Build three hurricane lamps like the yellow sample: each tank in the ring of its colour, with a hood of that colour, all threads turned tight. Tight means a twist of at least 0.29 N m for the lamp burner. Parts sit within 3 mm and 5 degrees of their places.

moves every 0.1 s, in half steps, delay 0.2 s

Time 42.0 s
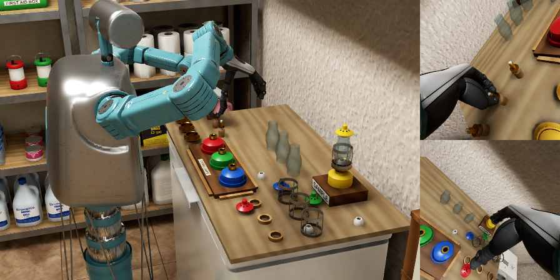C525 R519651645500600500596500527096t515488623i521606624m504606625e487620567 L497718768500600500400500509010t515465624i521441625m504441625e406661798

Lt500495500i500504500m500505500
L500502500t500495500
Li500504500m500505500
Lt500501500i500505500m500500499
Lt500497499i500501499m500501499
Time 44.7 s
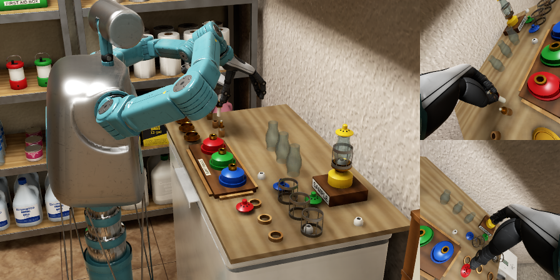C525 R519651645500600500596500527096t515488623i521606624m504606625e487620567 L501693735502600500402501517001t516461624i521444625m504444626e428656793

L513502391500508498500
L513500393500508498500t500494498i499502499m501503499
L513502393500508498500
L513502391500508498500
L513502391500508498500i500503499e563496418
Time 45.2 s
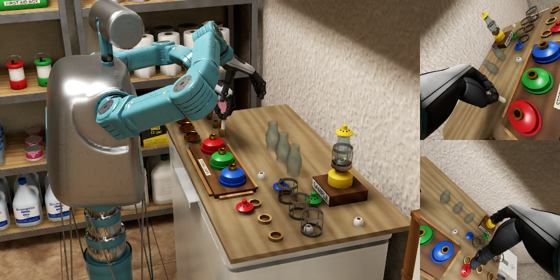C525 R519651645500600500596500527096t515488623i521606624m504606625e487620567 L505693706503600500403503525001t515461624i521445625m503445626e450657779

L513500391500508498500
L513500391500508498500
L511504392498508498500t501492498i499504499m500504498
L512506396500508498500t501491497i499505498
L511508402500508498500m500505498e527496413
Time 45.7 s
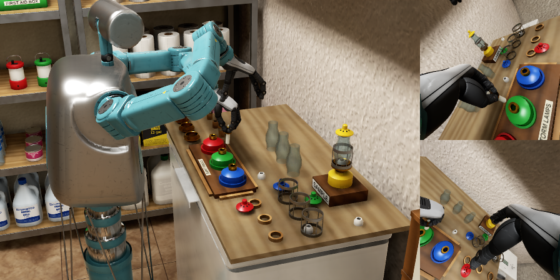C525 R519651645500600500596500527096t515488623i521606624m504606625e487620567 L508694678504600500405504531002t515461624i521445625m504444626e466657757

L511508412500506498500t501490497i500506498e519494423
L508508437497504496500e512494447
L505508462t500491497e506492470
L503508483t500492497i499505498e504488487
L500506492500502500500t500494498i499503499m501504498e501488494
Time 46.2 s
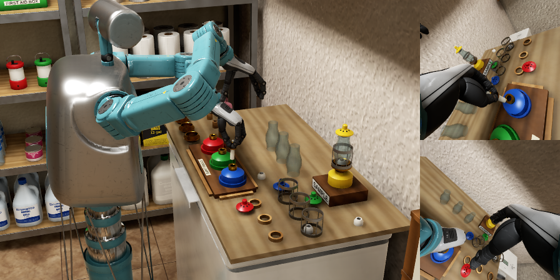C525 R519651645500600500596500527096t515488623i521606624m504606625e487620567 L511696654505600500407505537000t516460624i521445625m503445626e473656736

Le500492500
hold
L500502502
hold
hold
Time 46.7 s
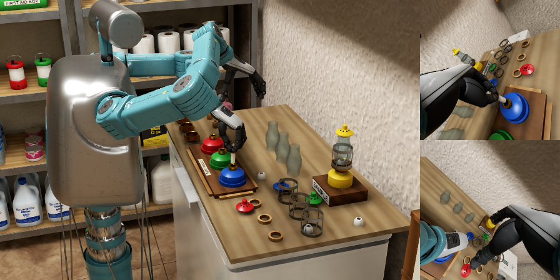C525 R519651645500600500596500527096t515488623i521606624m504606625e487620567 L512697652505600499407505538001t516461624i521445625m504444626e473654734

L500512502505500503500
L498526502509500504500
L498538500
L500542500502500502500
L500538500
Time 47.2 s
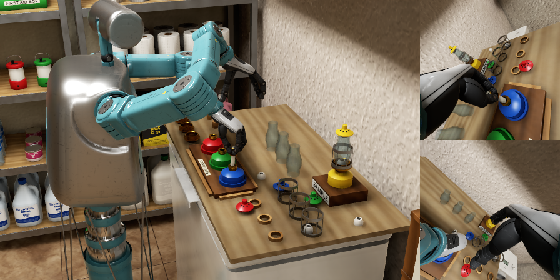C525 R519651645500600500596500527096t515488623i521606624m504606625e487620567 L511702652503600503407502538001t516461624i521445625m504444626e473656732

L500528500
L500518500
L500512500
L500508500
hold
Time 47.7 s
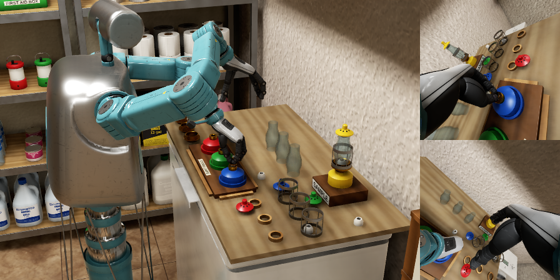C525 R519651645500600500596500527096t515488623i521606624m504606625e487620567 L512708652503600504407501538001t516461624i521445625m504444626e473659732

L500502500
hold
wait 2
Lt500497499i500502499m500502499
L500498500t500501500i500501500m500501500
Li500499500m500499500
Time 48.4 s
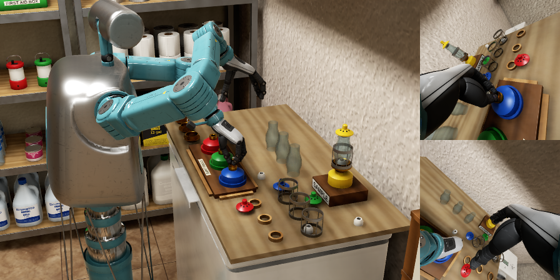C525 R519651645500600500596500527096t515488623i521606624m504606625e487620567 L511709652503600503407501538001t516461624i521445625m504444626e473660732

Lt500501500i500498500m500498500
Lt500502500i500497500m500497500
L500494500t500502500i500497500m500497500
L500472502t500508500i500491500m500491499
L500450508t500502500i500498500m500498499e502466508
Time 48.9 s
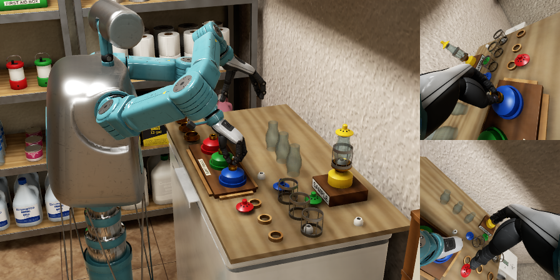C525 R519651645500600500596500527096t515488623i521606624m504606625e487620567 L511709652503600503407501537006t516463624i521443625m503441626e473660732

L496446542t500503500i500498501m501498500
L493456579500498500500i500501500m501501500
L492478604498496502500
L491496610498496502500
L490508612i500499500e458504604
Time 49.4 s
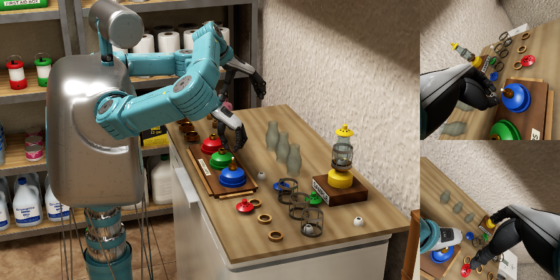C525 R519651645500600500596500527096t515488623i521606624m504606625e487620567 L511699660503600503407502537015t516468624i521438626m504437626e472654740

L490512612500498502500e449502602
L490514614498496502500e442504595
L490514612
L490514612500498502500
L490514612500496502500
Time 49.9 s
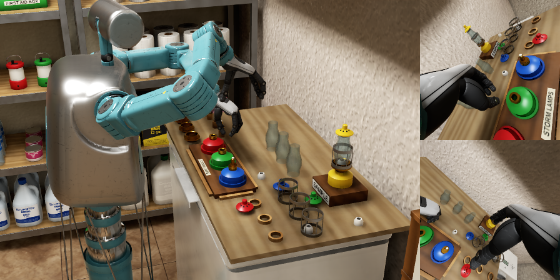C525 R519651645500600500596500527096t515488623i521606624m504606625e487620567 L508700693502600501406502534016t516468624i521438625m504437625e456656772

L490514612
L490514612498498502500
L490516612498496502500e415496556
L491518610
L492518604
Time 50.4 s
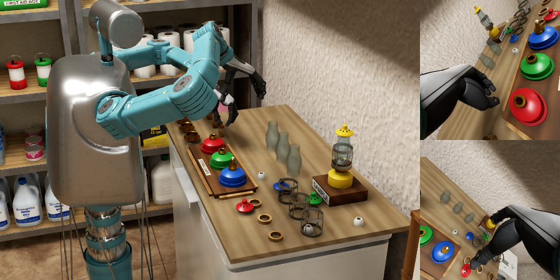C525 R519651645500600500596500527096t515488623i521606624m504606625e487620567 L505704722501600501405501532016t516468624i521438625m504437625e435657789

L492520593500498502500
L493518569
L496514542500498500500
L500510520
L500508508
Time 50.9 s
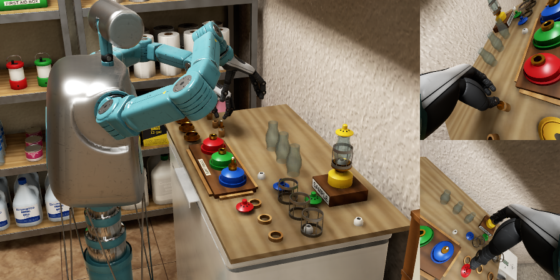C525 R519651645500600500596500527096t515488623i521606624m504606625e487620567 L502708745500600500405500530016t516468624i521438625m504437625e420658796

hold
L500502500
hold
L500500500
hold
L500504500t500499500m500501500
L502514500t500495498i500502499m500502499
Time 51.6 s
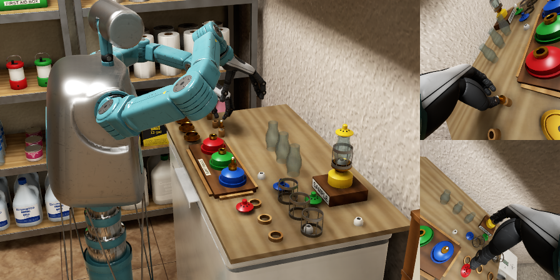C525 R519651645500600500596500527096t515488623i521606624m504606625e487620567 L502710747500600500404500530016t516468624i521438625m504437625e420658796

L504522499t499498500i500501500m500502500
L502528500t500498500m500501500
L500528500t500496499i500502499m500501499
L500524500t500501500i500501500m500501500
L500518500t500499500
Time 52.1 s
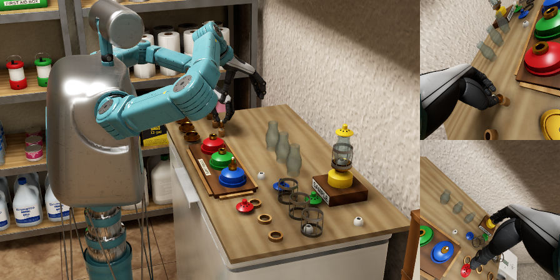C525 R519651645500600500596500527096t515488623i521606624m504606625e487620567 L503715747500600500404500530010t515465624i521439625m504439625e420660795

L500512500t500497499i500502500m500501500
L500506500t501492498i499505499m500503499
Lt500502500i500499500m499500500
Lt499504502i500499501m500499501
Li500497501m500501501
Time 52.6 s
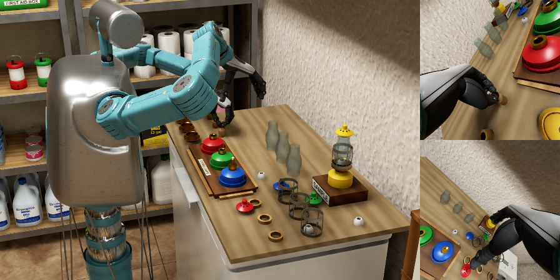C525 R519651645500600500596500527096t515488623i521606624m504606625e487620567 L503718747500600500404500530005t516462623i521442624m504441625e420661795

Lt500503501m500504501
L500502500t500501500m500505500
Lm500506499
Lt500497499i500501500m500501499
Lt501493498i500503499m500501499
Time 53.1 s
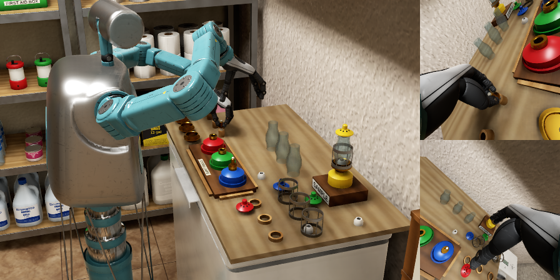C525 R519651645500600500596500527096t515488623i521606624m504606625e487620567 L503718747500600500404500530010t515467625i521439625m504445626e420661795

Lt501489497i500506498m500501499
Lt500494499i500503499
hold
Lt500496499
Lt500495498i500503499
hold
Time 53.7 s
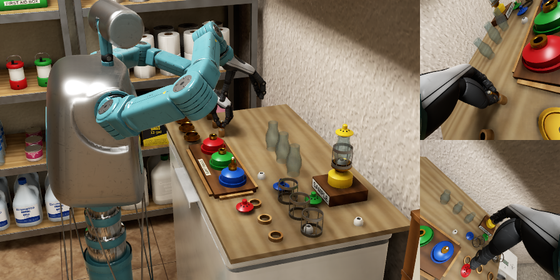C525 R519651645500600500596500527096t515488623i521606624m504606625e487620567 L503718747500600500404500530003t515462624i521442625m504446625e420661795

Lt500494498m500502499
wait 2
L498494500t501494498
L498484500
L498462500
L499444496e502474502
L500434469e520470496
L500432437500502500500
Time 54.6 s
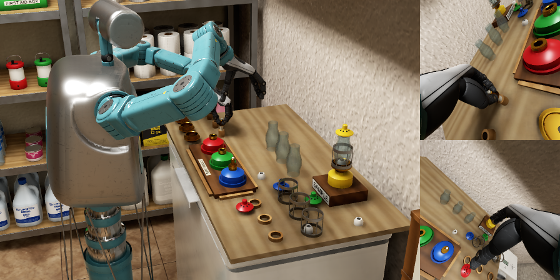C525 R519651645500600500596500527096t515488623i521606624m504606625e487620567 L503715747500600500404500530002t516461623i521442625m504446624e420660795

L500444410500504498500
L502458398500504498500
L501468394500504498500i499504499
L501474392500504498500t500494498i499505498m501503499e579488456
L500476390500504498500t500493498i499506498e580486449
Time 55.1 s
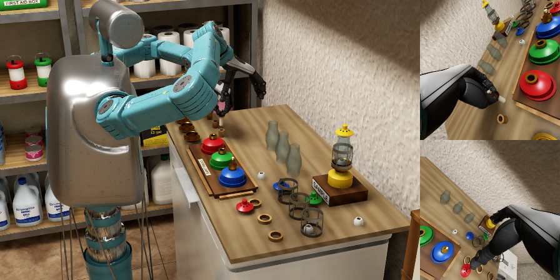C525 R519651645500600500596500527096t515488623i521606624m504606625e487620567 L503699727502600500405501532002t516461623i521442625m504446624e434654790

L500478390500504498500e578488442
L500482390497504496500e576490432
L500488390497504496500m500502499
L502498396499504496500
L502506408
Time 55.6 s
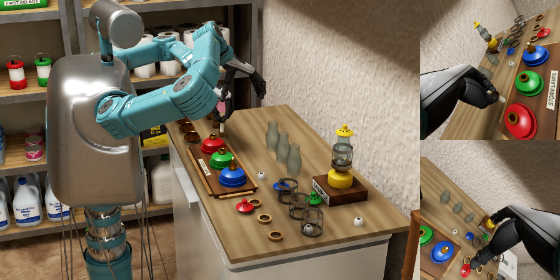C525 R519651645500600500596500527096t515488623i521606624m504606625e487620567 L503693698504600499406504535002t516461624i521442625m505447625e455652774

L500516437500502498500
L500520467
L500518490
L500512498
hold
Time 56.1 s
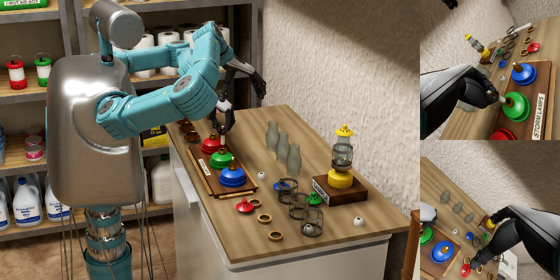C525 R519651645500600500596500527096t515488623i521606624m504606625e487620567 L503696681505600499407505537002t516461624i521442625m504447625e463654762

hold
hold
L498500500
L494504501
L494514501
L498524500
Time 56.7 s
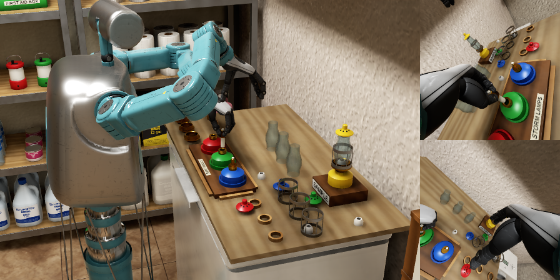C525 R519651645500600500596500527096t515488623i521606624m504606625e487620567 L503697681506600499407505537002t516461624i521442625m504447625e463655763

L500534500e498514500
L500540500e498516500
L500536500
L500530500
L500520500
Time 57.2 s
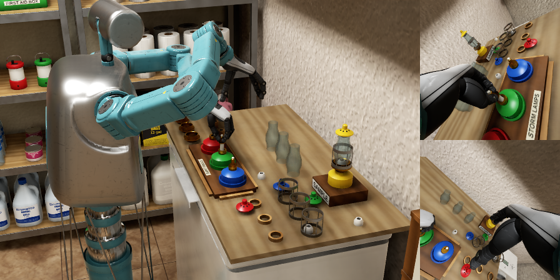C525 R519651645500600500596500527096t515488623i521606624m504606625e487620567 L503705681505600499407505537002t516461624i521442625m504447625e462659763

L500512500
L500506500
L500504500
hold
L500502500
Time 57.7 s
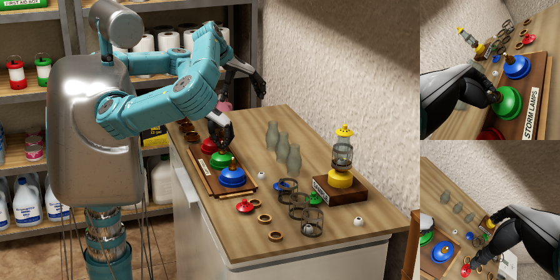C525 R519651645500600500596500527096t515488623i521606624m504606625e487620567 L503709681506600499407505537002t516461624i521442625m504447625e462661763

hold
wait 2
L500498500t500496499i500503500m500501500
Lt500501500i500501500m500501500
L500498500i500499500m500499500
Lt500502500i500498500m500498500
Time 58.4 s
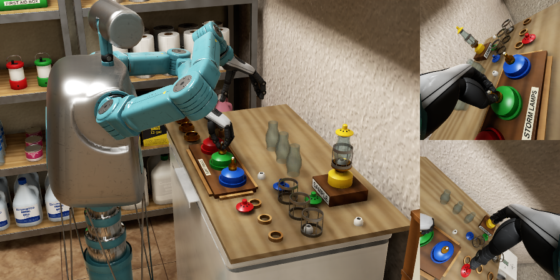C525 R519651645500600500596500527096t515488623i521606624m504606625e487620567 L503709681505600499407505537003t516461624i521442625m504446625e462661763

Lt500502500i500497500m500497500
L500494500t500503500i500497500m500496500
L500474500t500507500i500493500m500490500
L499452504500500502500t500503500i500498500m500495500
L496440529500498502500i500501500
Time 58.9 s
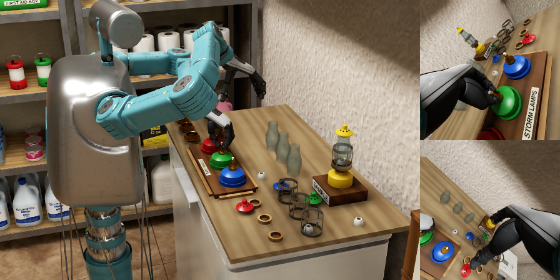C525 R519651645500600500596500527096t515488623i521606624m504606625e487620567 L503708681505600499407505537010t516465624i521438625m504443625e462660763

L494444560500496502500
L491468587500494500500e449476569
L489496600500492502500t500501500e436492576
L489510606500490502500m500499500e425502576
L489512606500490502500e420504571
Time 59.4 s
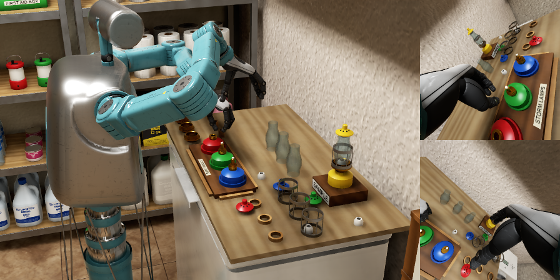C525 R519651645500600500596500527096t515488623i521606624m504606625e487620567 L501697692505600499406505534015t516468624i521438625m504439625e456653772

L489512608500492502500e415502564
L491512606500492502500
L491512606500492502500
L489512606500490502500
L489512608500490502500
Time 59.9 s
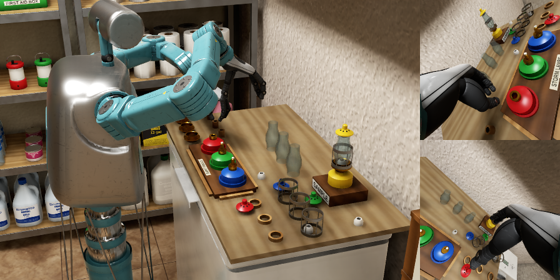C525 R519651645500600500596500527096t515488623i521606624m504606625e487620567 L498700723503600500403503526016t516469624i521438625m504438625e430654792

L489510608500490502500
L489512606500492502500
L489512606500492502500
L491512608500492502500
L489512608500490502500
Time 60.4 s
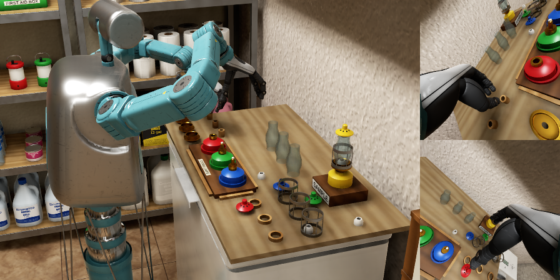C525 R519651645500600500596500527096t515488623i521606624m504606625e487620567 L495702748502600500402502519016t516469624i521438625m504438625e412655798

L489512606500490502500
L490510604500492502500
L491512598502492502500
L491516586502492500500
L493516558
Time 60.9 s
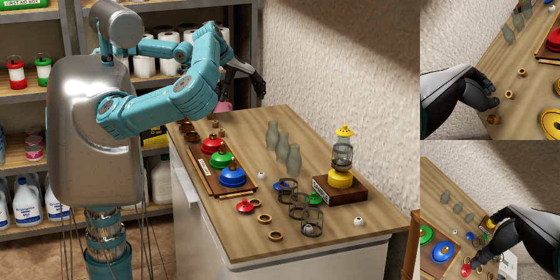C525 R519651645500600500596500527096t515488623i521606624m504606625e487620567 L492706779500600500401500510016t516469624i521438625m504438625e397654799

L496516533500498500500
L499512515
L499510506
hold
L500502500
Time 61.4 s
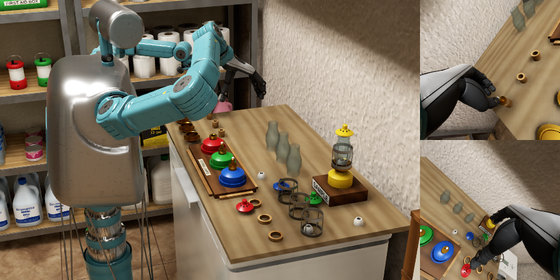C525 R519651645500600500596500527096t515488623i521606624m504606625e487620567 L491709790500600500400500507016t516469624i521438625m504438625e395655799

hold
hold
L500510498t500499500
L500518498t500497500i500502500e506496501
L500526500t499499500i500501500m500501500
L500526500500498500500m500500501
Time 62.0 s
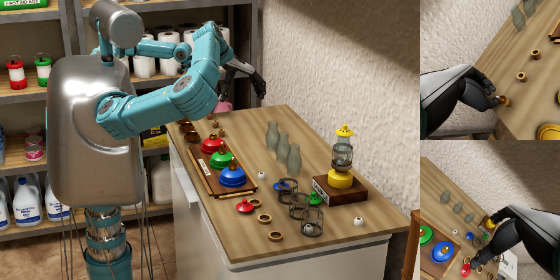C525 R519651645500600500596500527096t515488623i521606624m504606625e487620567 L490711790500600500400500507016t516468624i521438625m504438625e395654799

L500528500t500496499i500503499m500502500
L500520500t500501500i500499500m500499500
L500514500t500497499i500502499m500501499
L500508500t501495499i500504499m500502499
L500504500t501492498i500506499m500503499
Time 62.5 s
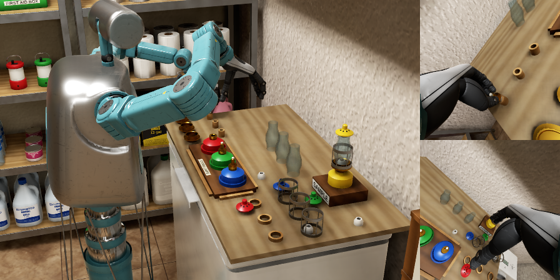C525 R519651645500600500596500527096t515488623i521606624m504606625e487620567 L491717790500600500400500507012t515466624i521440625m504438625e396655799

Li500504499
Lt500497499
L500502500t500501500i500499500
Lt500499500i500499500
hold
Li500501500
Lt499501501i500499501m500500501
